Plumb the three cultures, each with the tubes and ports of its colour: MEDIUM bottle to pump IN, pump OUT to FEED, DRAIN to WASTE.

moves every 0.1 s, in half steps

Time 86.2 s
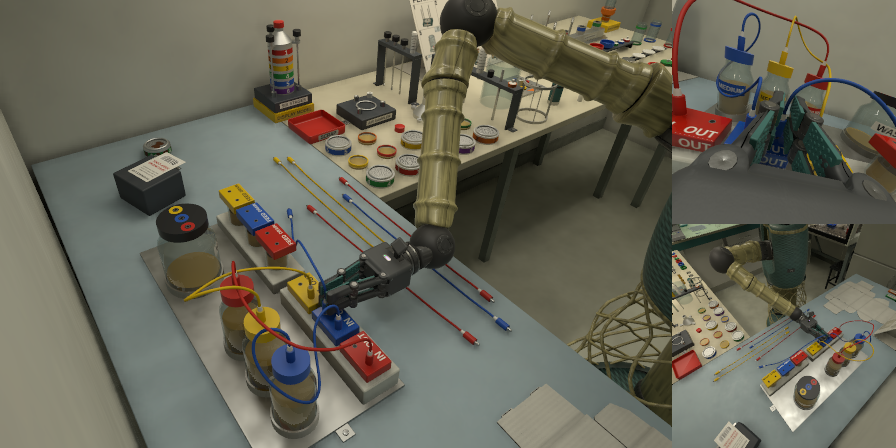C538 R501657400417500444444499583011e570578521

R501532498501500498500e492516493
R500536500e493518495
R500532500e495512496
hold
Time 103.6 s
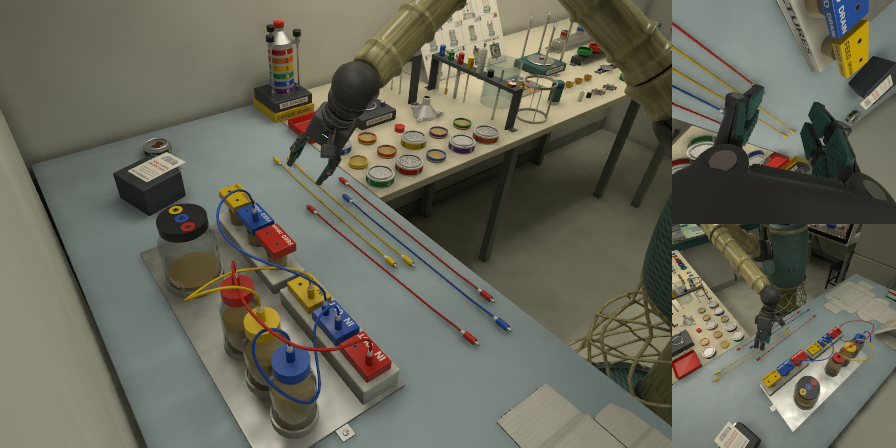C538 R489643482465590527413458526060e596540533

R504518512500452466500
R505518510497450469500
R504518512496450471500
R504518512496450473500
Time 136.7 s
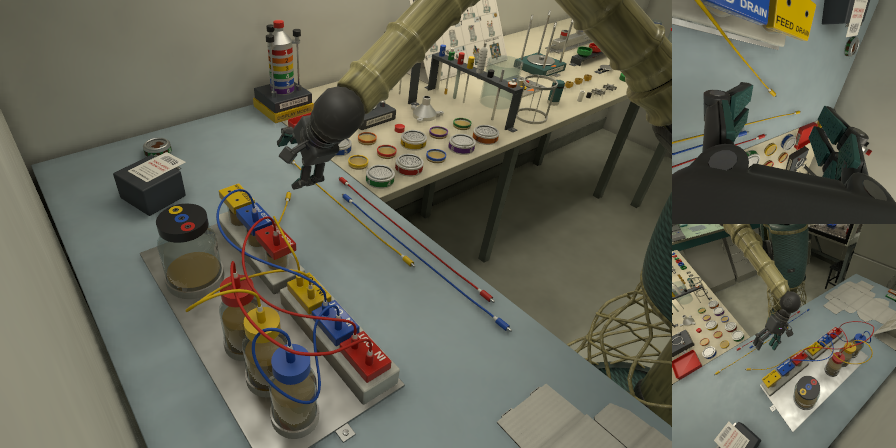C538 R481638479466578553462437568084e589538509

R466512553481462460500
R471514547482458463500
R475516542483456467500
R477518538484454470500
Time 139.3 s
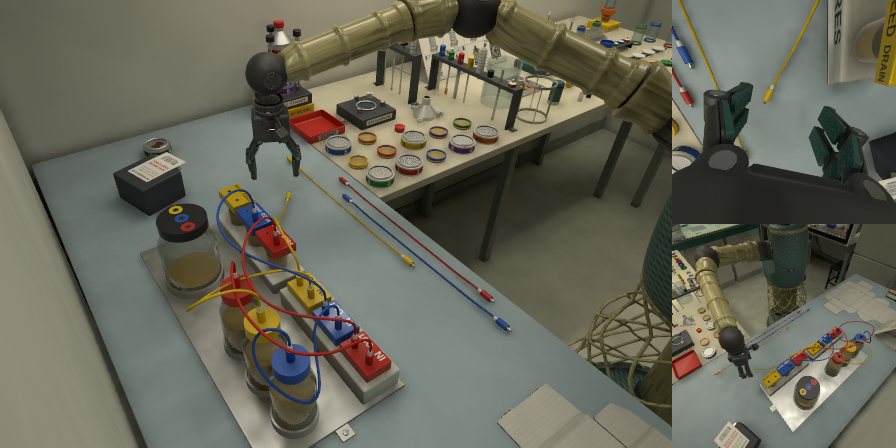C538 R467659503501600501401501486084e578579541

R516518491500510500460
R523536492501518498460
R527550491501524498460
R523558492500522500478
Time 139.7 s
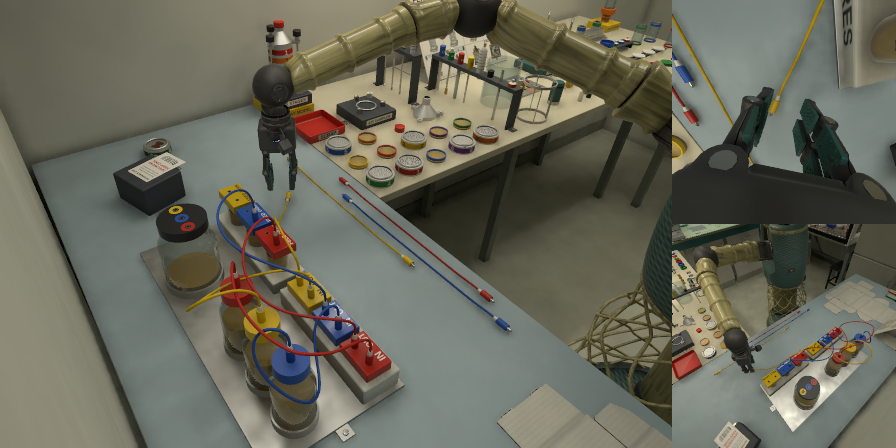C538 R471666501502600501400502499030e579579544

R515556495500516500500
R507548498500508500500
R501536498
R501522498
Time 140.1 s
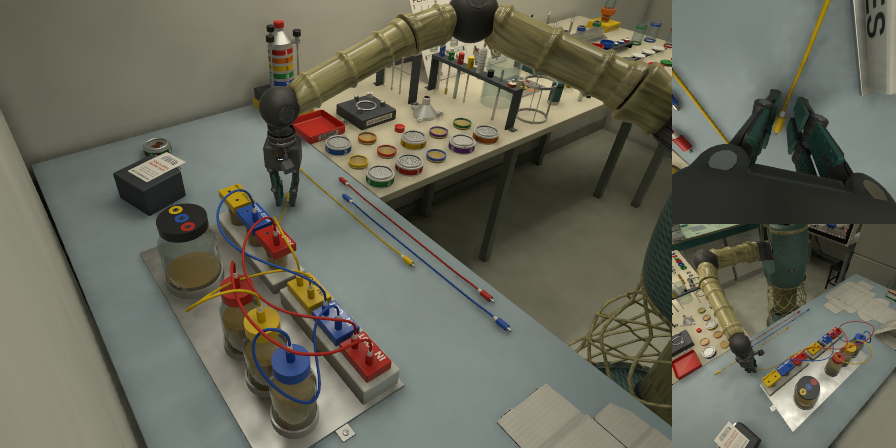C538 R473677501502600501400502506020e578583544

R501512498500500500480
hold
hold
hold
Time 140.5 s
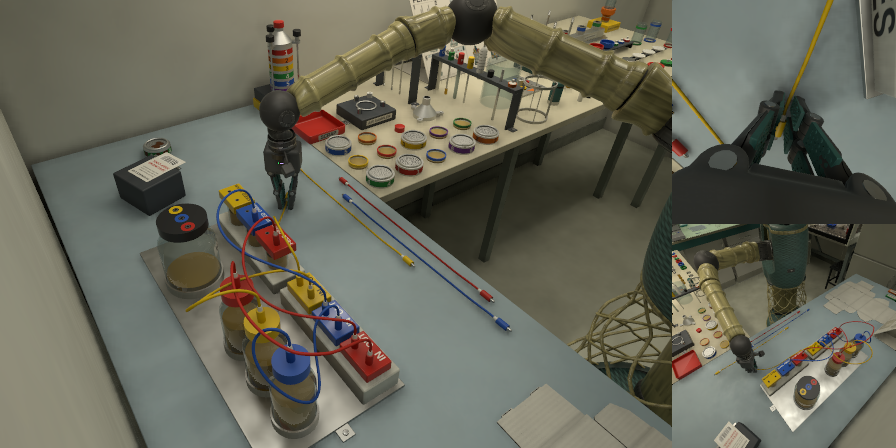C538 R473678501502600501400502506011e578584544

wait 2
R501494498500502500500
R499484497501506503500
R500472496502514505500
R500464494501524509500e511466500
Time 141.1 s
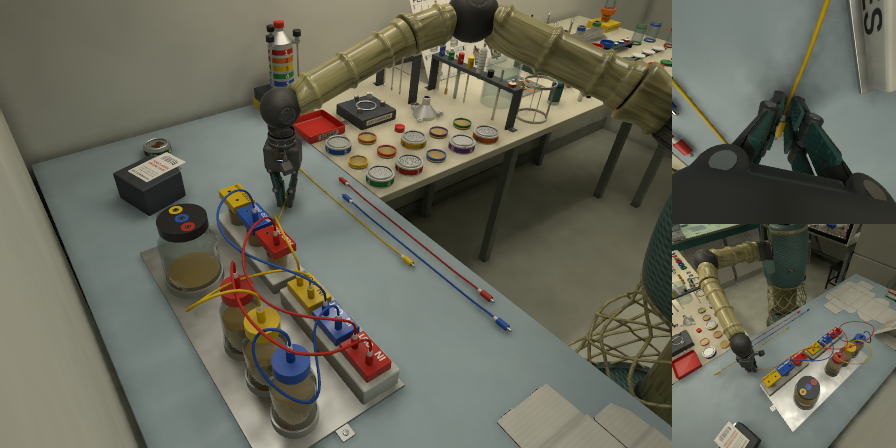C538 R473675500500600502401500512011e579581544

R498464493501536513500
R498466495504546517500
R498470493505550521500
R497472492506550524500
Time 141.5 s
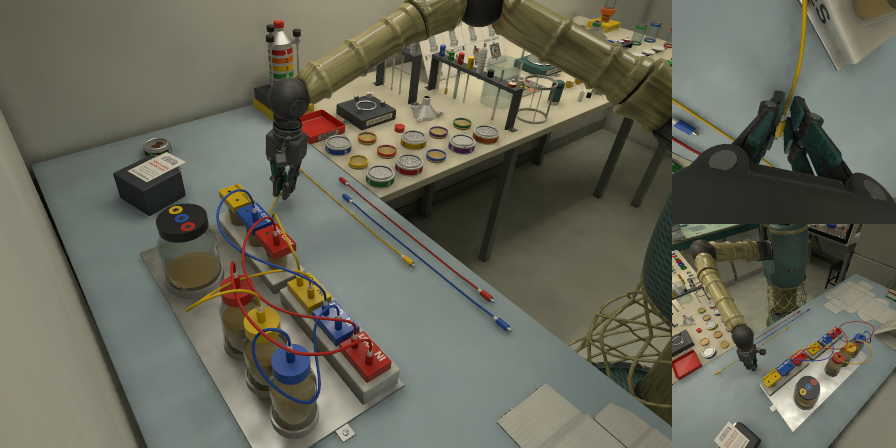C538 R472669499489599506410487542011e582572544

R498474493505550526500
R499474491506552528500
R497474490508550529500
R498472489509548531500
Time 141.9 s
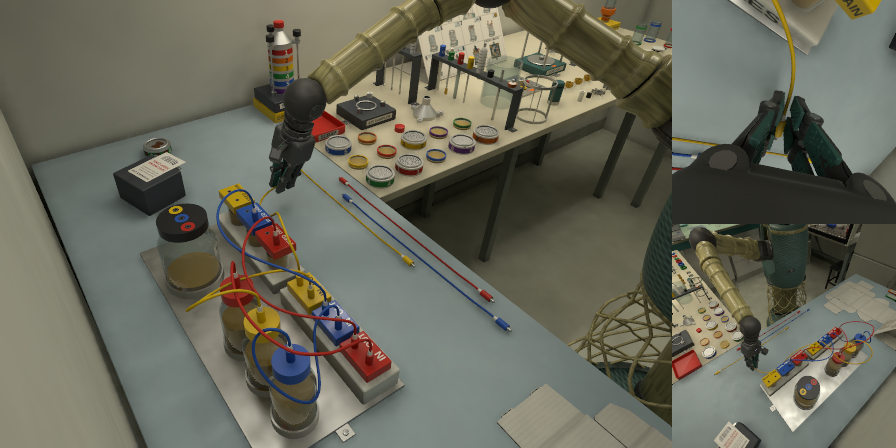C538 R472664498475595516433471568011e585561539

R499470487510548534500
R499468487512546537500
R497466486511542537500
R496464481513540539500
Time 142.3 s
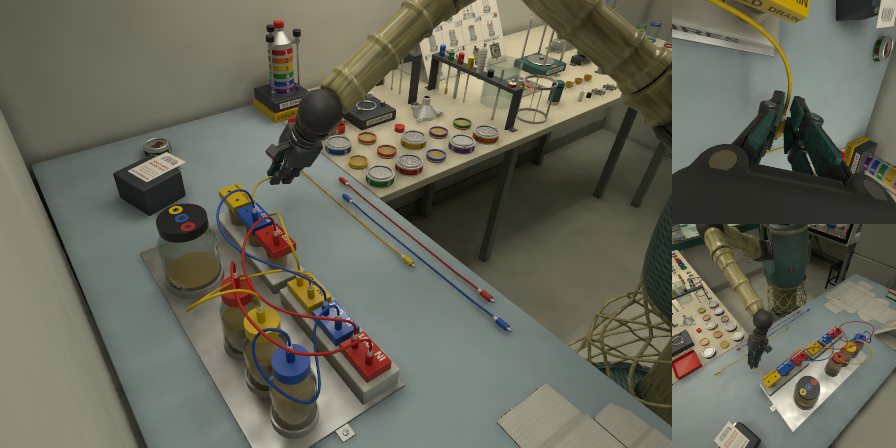C538 R471657495458583537474450583011e586548525

R497460480515536544500
R498456478516530547500e506454391
R498452473515520551500e509460399
R495448468512510552500e511468416
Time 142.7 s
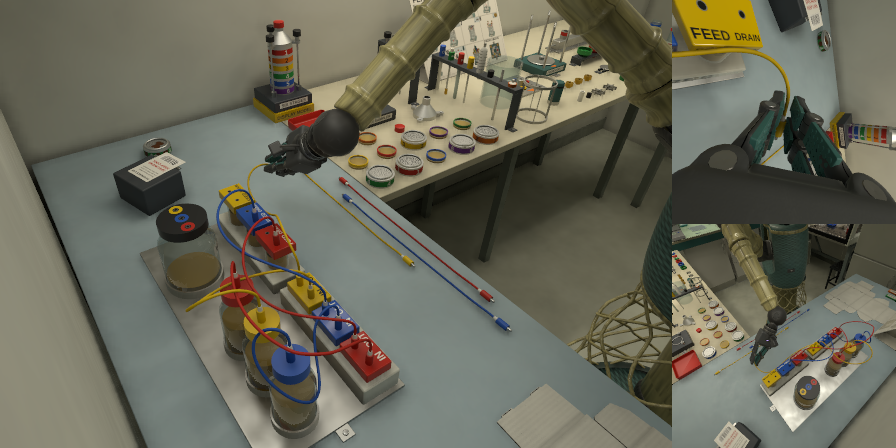C538 R470647491443561555511439579011e588538503

R493448469508496552500e515472446
R491450469502482550500
R489454468493470545500
R487462467487460538500
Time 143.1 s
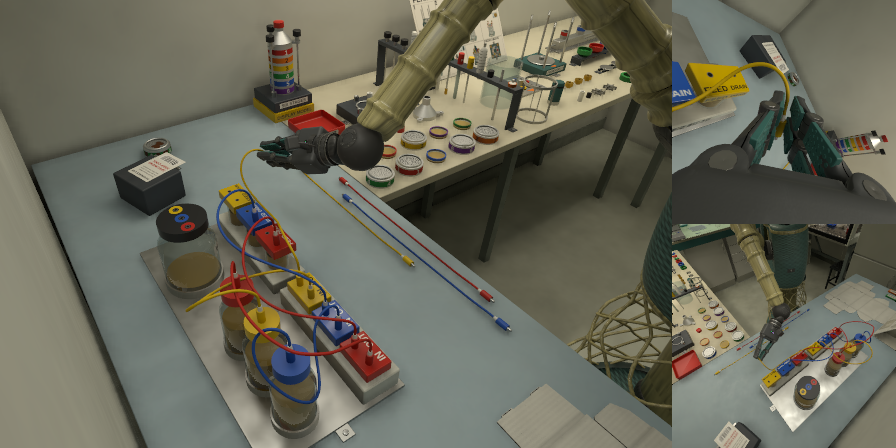C538 R468636484419535548524445580011e591533498

R484472468481454531500
R482478469477452527500
R480484475474452524500
R478492479470450521500
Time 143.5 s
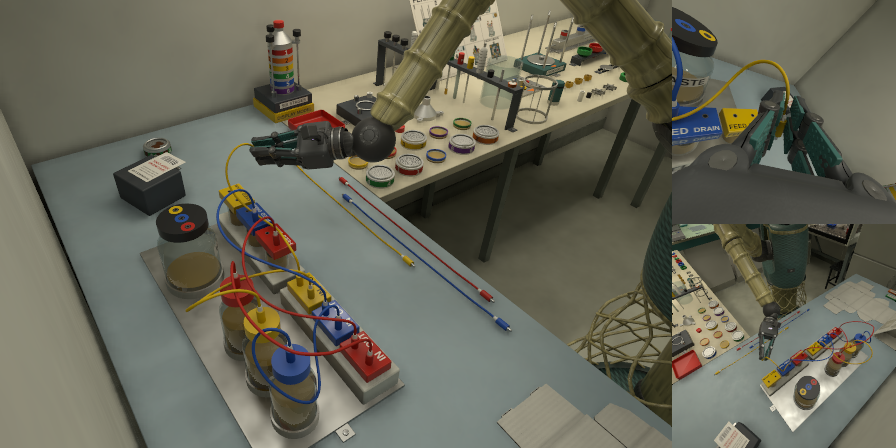C538 R465632477404522518508460591011e593537520

R478498481468450516500
R479502483467450513500
R479504483468450511500
R479508488469454509500
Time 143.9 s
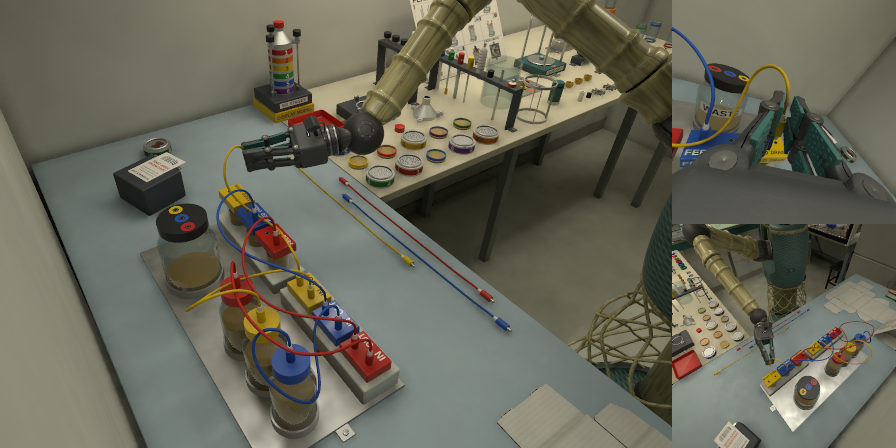C538 R460632471404510475473485595011e592559550

R478516491473462504500e496632593
R477520493480472503500
R479520492489482502500
R483520493493492502500
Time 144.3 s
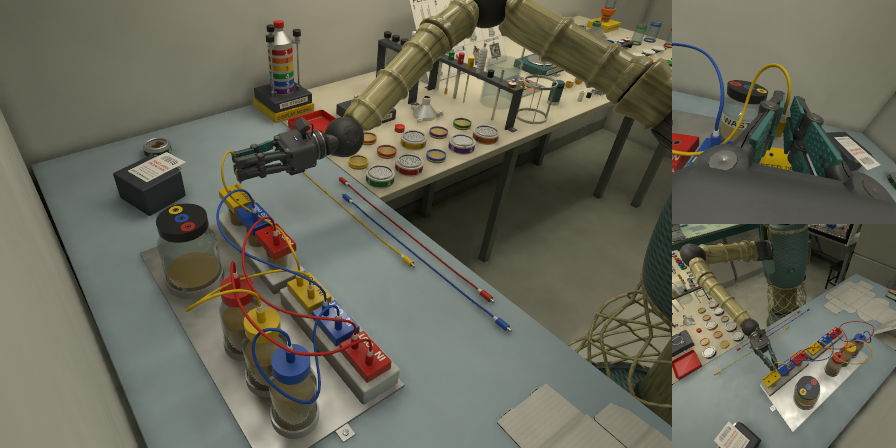C538 R455636469411503454454498589011e591581563

R488516498
R493510497
R496502499
R499498497
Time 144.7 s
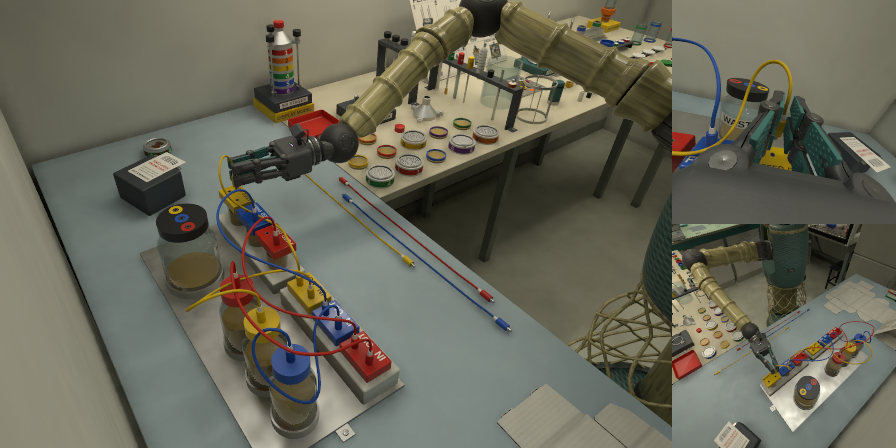C538 R453638468412502453453499588011e589585563

hold
hold
hold
R502498501
R501502503
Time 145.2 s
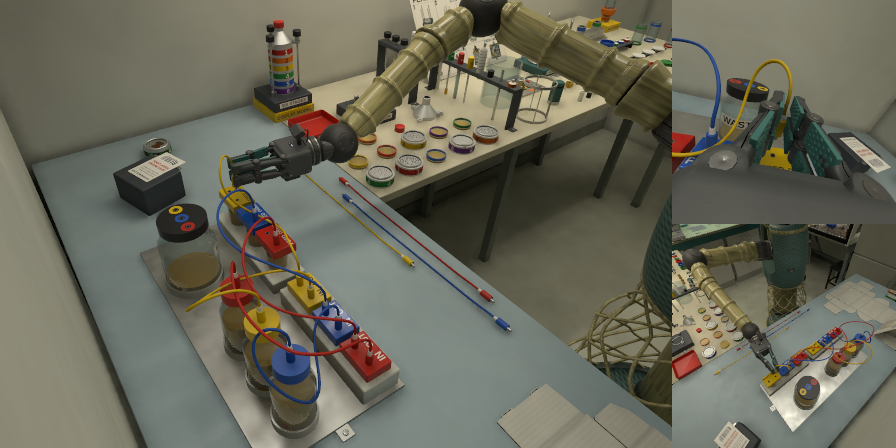C538 R453638468412502453453499588011e589585563

R499514504
R498528506499498502500
R499532504
R499526502
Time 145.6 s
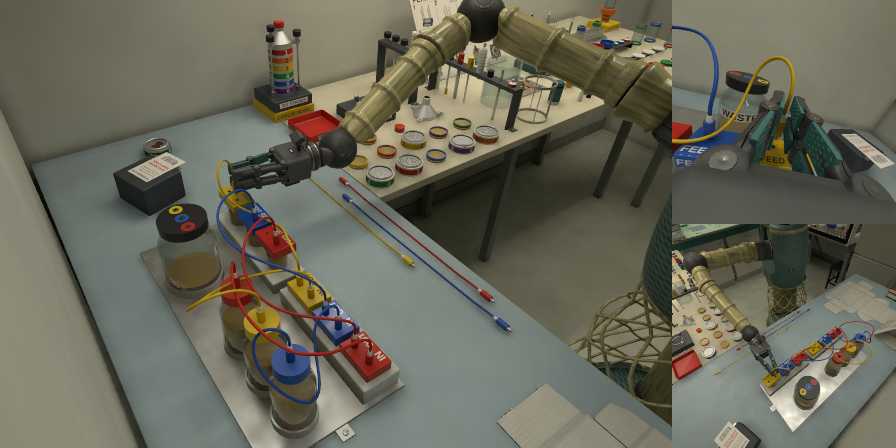C538 R453643469412501452452499588011e588589564

R501520498
R503516497
R503518499
R500522500
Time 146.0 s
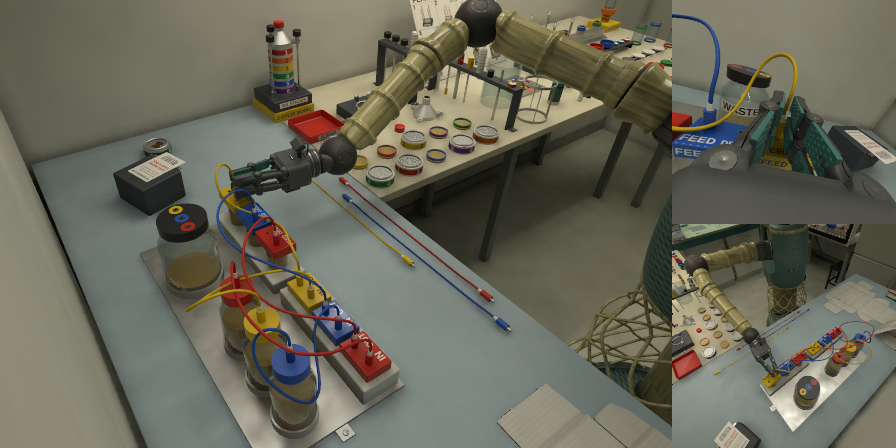C538 R453646469412500452452499588011e588592564

R500530500
R500538500
R500542500
R500538500
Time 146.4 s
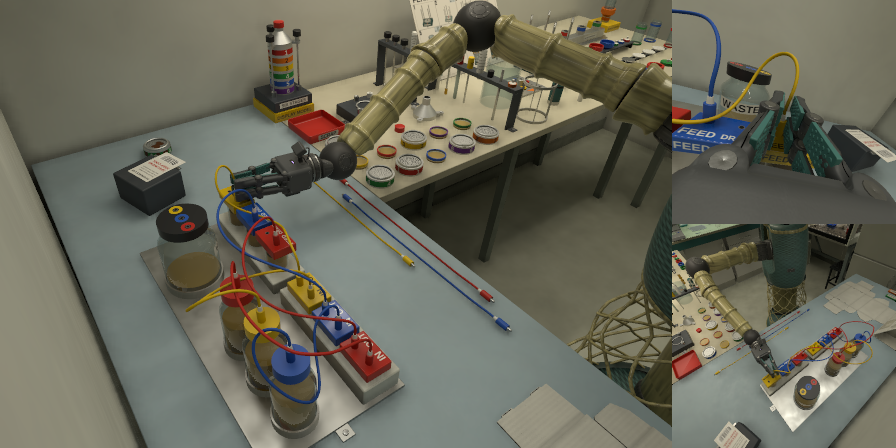C538 R453648469412498452452499588011e587595564

R500540500
R500538500503500493500
R498526499
R498514499
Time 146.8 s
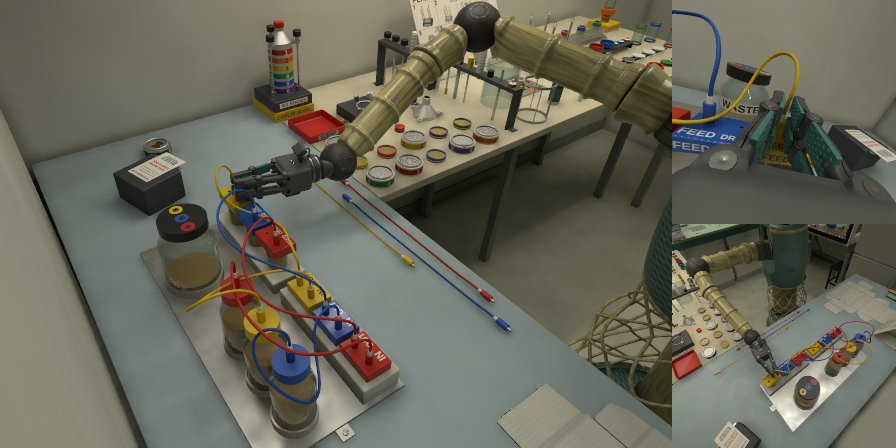C538 R453648469412498453453499588011e587595564

R500504500e503480497
R500496500
R501494498
hold
